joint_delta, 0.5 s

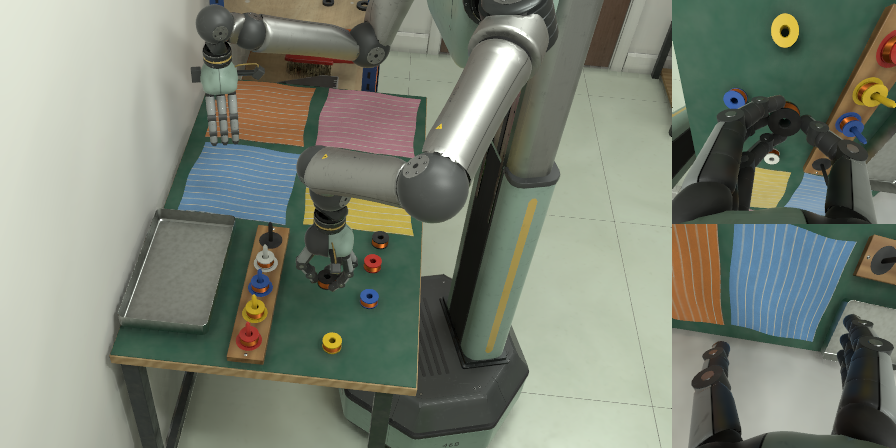R joints 18 -5 -10 95 -4 -114 -76, 543 -134 197, 0 0 -100, 0 100 0, 126, tips 0 -75 145, 23 74 147, 0 74 147, -23 74 147. L joints 68 56 -107 113 -62 -25 -43, 370 276 104, -1 0 -100, 99 -11 -1, 32, tips 0 26 144, 23 -8 146, 0 -23 146, -23 -1 146. Torso joints 901. Base. Camera 574 1286 1294, -15 -69 -71, -99 17 4

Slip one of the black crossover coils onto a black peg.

R499500500501500500500500 L504318532402445518556485t500488496i500506497m500507498r500505497 B500500500
